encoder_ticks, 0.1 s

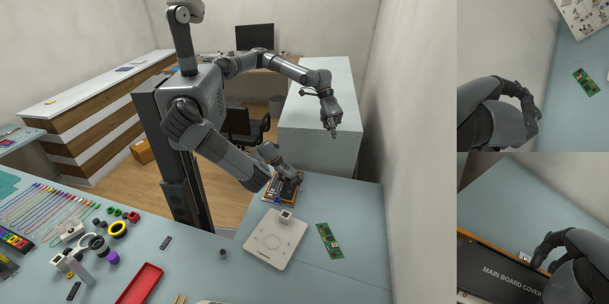R joints 47 8 -101 84 14 -89 130, 406 94 34, 0 2 -100, 92 -39 0, 32, tips 16 14 111, 27 80 112, 6 45 65, -14 43 57. L joints 55 75 -59 115 96 -45 -22, 563 150 315, 8 -4 -100, -39 92 -7, 0, tips 35 -77 94, 30 -110 121, 6 -40 64, -13 -37 59. Torso joints 792. Base. Camera 386 -788 877, -24 78 -58, 97 20 -12
2580,2143,901,3004,2209,1035,3530,32,16,14,111,27,80,112,6,45,65,-14,43,57,2677,2900,1380,3352,3144,1539,1794,0,35,-77,94,30,-110,121,6,-40,64,-13,-37,59,792,0,0,2048

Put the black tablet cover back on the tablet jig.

2580,2143,900,3003,2209,1035,3530,34,16,12,114,27,81,114,6,45,65,-13,42,58,2677,2900,1380,3352,3144,1539,1794,0,35,-77,94,29,-110,121,6,-40,64,-13,-37,60,791,0,0,2048
